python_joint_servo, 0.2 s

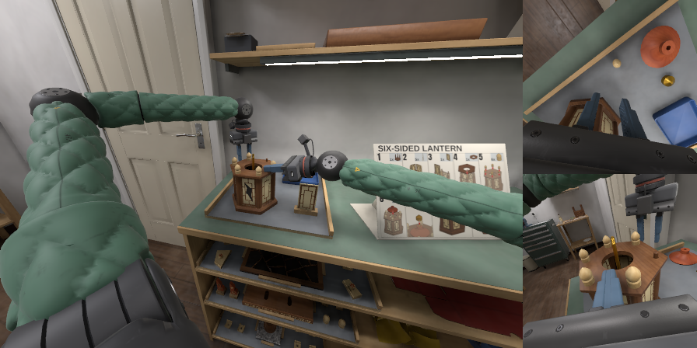R joints 92 5 -86 102 -55 20 -34, 529 445 176, -30 92 -23, 95 31 0, 0. L joints 3 111 0 107 110 -87 89, 594 649 145, 0 0 -100, 95 -30 0, 33. Torso joints 458. Base. Camera 123 70 420, 64 64 -43, 71 -71 0
right.servo_j([1.606, 0.084, -1.508, 1.779, -0.956, 0.344, -0.591])
right.gripper.move(0.000)
left.servo_j([0.054, 1.933, 0.003, 1.871, 1.923, -1.513, 1.549])
left.gripper.move(0.033)
torso.move(0.458)
base.move(0.000, 0.000, 0.000)

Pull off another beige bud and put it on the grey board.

right.servo_j([1.617, 0.080, -1.525, 1.776, -0.958, 0.353, -0.583])
left.servo_j([0.082, 1.948, 0.051, 1.905, 1.968, -1.571, 1.430])
